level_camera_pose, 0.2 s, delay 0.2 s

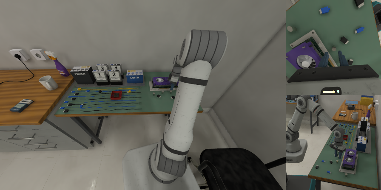R 240 520 587, 0 100 1, -37 1 -93, 32. Camera 590, 0 72 69, 100 0 0
R560630397500600501463501407032

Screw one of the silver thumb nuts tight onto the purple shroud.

R560636396500600501480501402032
